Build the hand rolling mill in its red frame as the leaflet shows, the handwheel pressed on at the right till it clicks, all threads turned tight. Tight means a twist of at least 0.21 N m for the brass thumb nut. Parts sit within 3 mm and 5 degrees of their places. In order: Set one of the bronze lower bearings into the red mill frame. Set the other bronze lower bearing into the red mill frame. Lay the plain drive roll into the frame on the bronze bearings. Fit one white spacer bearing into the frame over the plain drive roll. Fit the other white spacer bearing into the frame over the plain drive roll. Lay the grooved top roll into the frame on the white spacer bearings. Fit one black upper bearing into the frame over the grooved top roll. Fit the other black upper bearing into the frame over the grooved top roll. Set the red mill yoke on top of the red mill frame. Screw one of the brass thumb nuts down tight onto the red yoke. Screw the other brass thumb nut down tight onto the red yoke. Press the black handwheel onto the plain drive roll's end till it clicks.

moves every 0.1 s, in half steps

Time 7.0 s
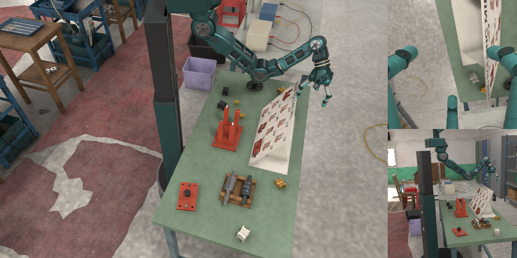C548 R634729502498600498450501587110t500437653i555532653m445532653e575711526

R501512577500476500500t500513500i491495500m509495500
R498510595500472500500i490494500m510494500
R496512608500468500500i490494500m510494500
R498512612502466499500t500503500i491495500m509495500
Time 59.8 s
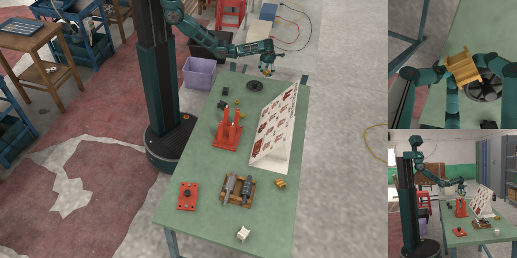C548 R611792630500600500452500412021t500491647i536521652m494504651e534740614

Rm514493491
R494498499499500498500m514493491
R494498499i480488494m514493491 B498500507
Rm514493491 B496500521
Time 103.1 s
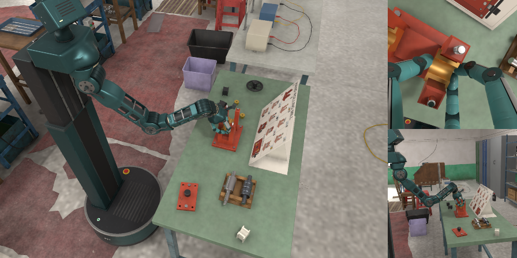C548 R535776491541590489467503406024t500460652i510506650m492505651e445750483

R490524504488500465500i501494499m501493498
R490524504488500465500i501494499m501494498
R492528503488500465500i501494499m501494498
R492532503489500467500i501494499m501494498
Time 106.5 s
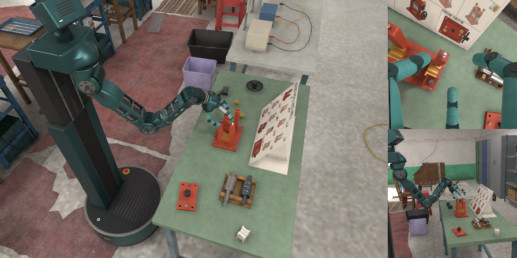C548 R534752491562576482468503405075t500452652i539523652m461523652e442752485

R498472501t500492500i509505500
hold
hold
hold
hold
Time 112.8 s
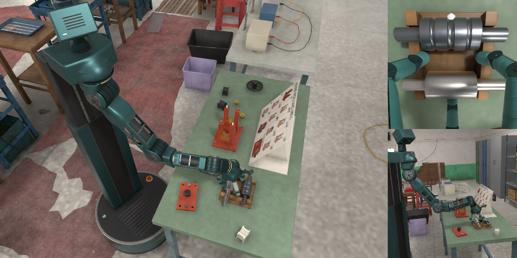C548 R543798425524597492426513434080t500454653i541524652m455526652e454753445

Rt500505500i496498500
Rt500505500i496498500
Rt500505500i496498500
Rt500505500i496497500
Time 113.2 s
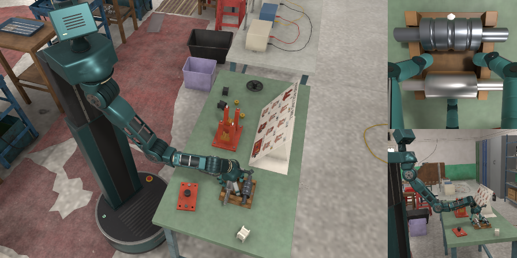C548 R543798425524597492426513434073t500460653i537521653m455526652e454753445

Rt500505500i496497500
Rt500505500i496497500
Rt500505500i496497500
Rt500505500i496497500
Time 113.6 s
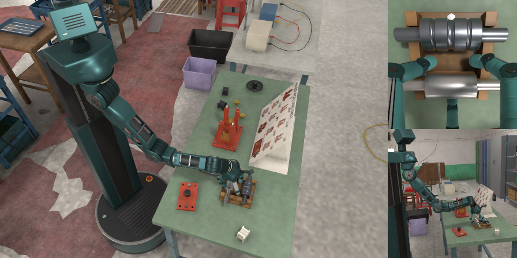C548 R543798425524597492426513434066t500465653i532519653m455526652e454753445

Rt500505500i496497500
Rt500505500i496497500
Rt500505500i496497500
Rt500505500i496497500
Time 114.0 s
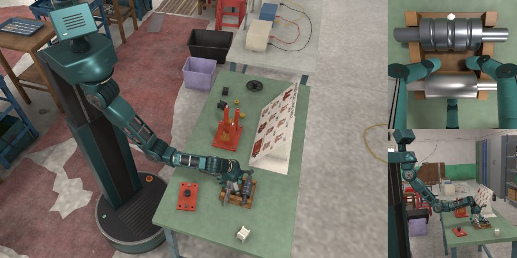C548 R543798425524597492426513434058t500471653i528516653m455526652e454753445

Rt500505500i496497500
Rt500505500i496497500
Rt500505500i496497500
Rt500505500i496497500
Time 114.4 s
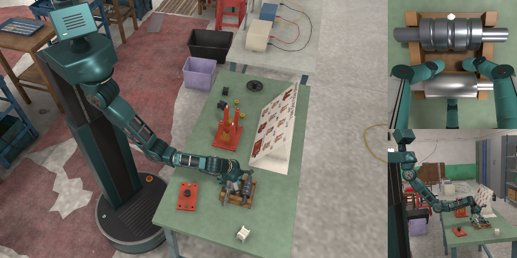C548 R543798425524597492426513434049t500478653i522513653m455526652e454753445

Rt500505500i496497500
Rt500505500i496497500
Rt500505500i495497500
Rt500505500i495497500
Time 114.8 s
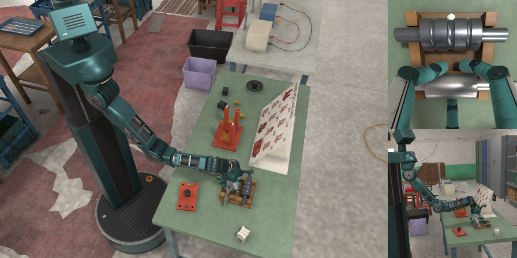C548 R543798425524597492426513434041t500484653i517510653m455526652e454753445

Rt500505500i495497500
Rt500505500i495497500
Rt500505500i495497500
Rt500506500i495497500
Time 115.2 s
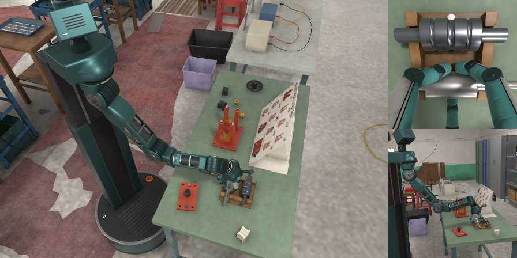C548 R543798425524597492426513434034t500489653i511507653m455526652e454753445

Rt500506500i495497500
Rt500506499i495497499
Ri494497499
Rt500508495i492495495m509495499
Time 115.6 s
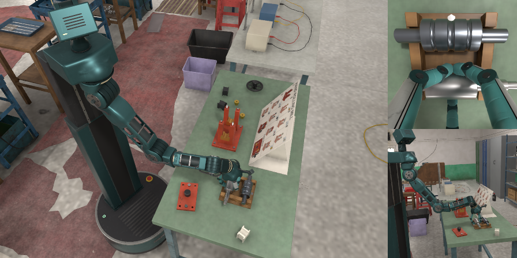C548 R543797425524597492426513434029t500493654i508504653m454526652e454753445

Rt500519488i478487484m525485495
Rt500529479i468481469m540477486
Rt500531477i466480466m543475483
Rm542476482
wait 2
R497478502
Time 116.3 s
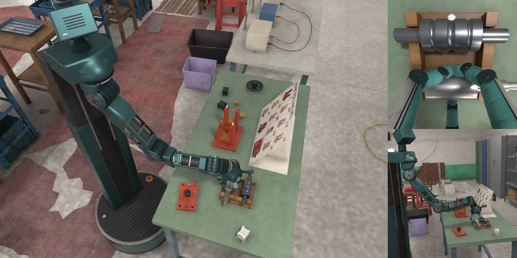C548 R543798425524597492426513434024t500495652i506503651m457525652e454753445

R495456503
R499432510500500500500
R499414522500498504500
R501412547502498511500
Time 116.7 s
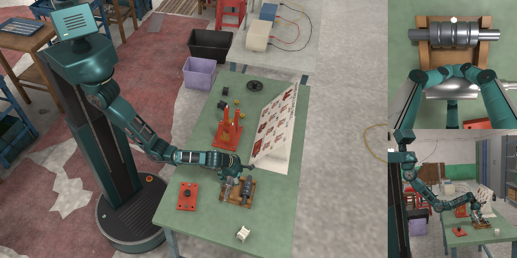C548 R543790426524597492426513434024t500495652i506503651m457525652e456752445

R503416569504500514500
R502426583505500516500
R503428588505498516500
R502432591505498516500
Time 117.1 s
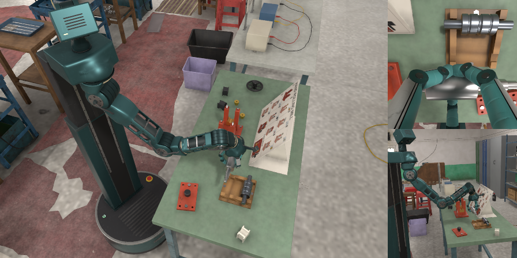C548 R544773442513599495426507433024t500495652i506503651m457525652e464746450

R501436593503498517500
R501440596503498517500
R501444596505498516500
R501448596506500517500
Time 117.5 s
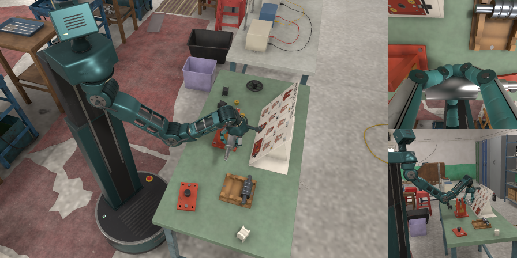C548 R544761462502600498426500432024t500495652i506503651m457525652e473739459

R502450598506500517500
R502454598505498516500
R501458600505498516500
R500466603503498517500
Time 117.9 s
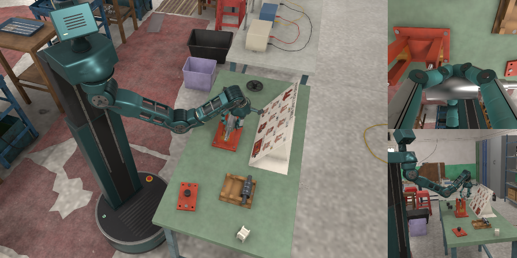C548 R545753483490599502427494432024t500495652i506503651m457525652e480729469

R500476603502498515500
R500496594504498514500
R499514578506500513500
R497526549504500510500
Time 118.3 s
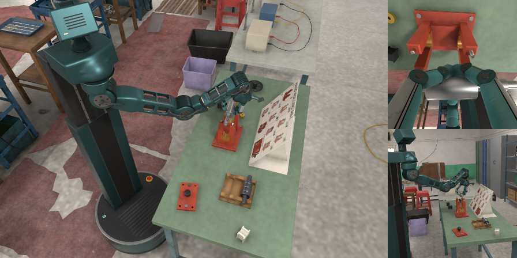C548 R546752501480598503429488431024t500495652i506503651m457525652e484720479

R497528521501500506500
R495518503502500503500
hold
hold
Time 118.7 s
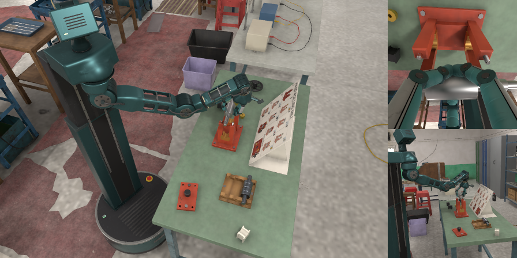C548 R546758506477597505429486431024t500495652i506503651m457525652e484720481

hold
hold
R494492499
R493492497
R491490496
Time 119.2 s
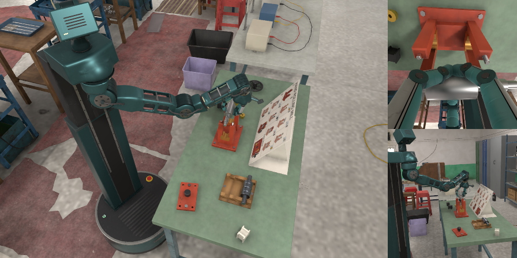C548 R546758506477597505429487431024t500495652i506503651m457525652e484720480

hold
R493490500
R493492500499500503500
hold
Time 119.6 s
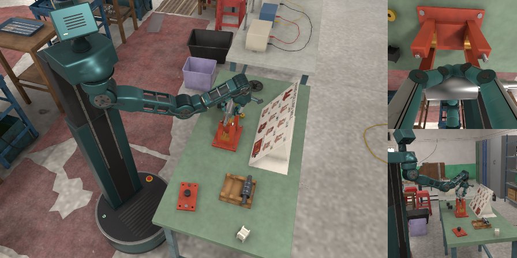C548 R546758506477597505429486431024t500495652i506503651m457525652e483720480

R496494500
R496508500
R496528500
R493546500
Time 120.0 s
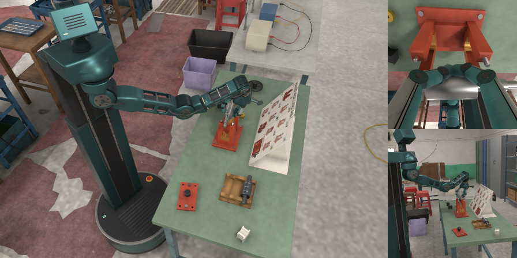C548 R546760506476597505429486431024t500495652i506503651m457525652e483721480

R494552499501498502500
R494560499
R494564501
R494556501
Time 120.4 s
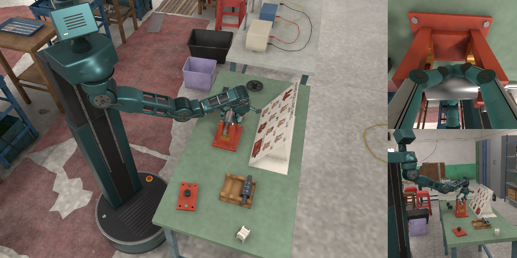C548 R546773506476597505430486430024t500495652i506503651m457525652e481725480

R493540500
R493518500
hold
hold
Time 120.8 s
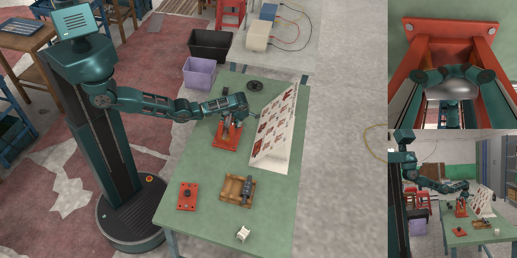C548 R546782506476597505430486430024t500495652i506503651m457525652e481726480

hold
hold
hold
R492490503
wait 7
R494496501498500501500
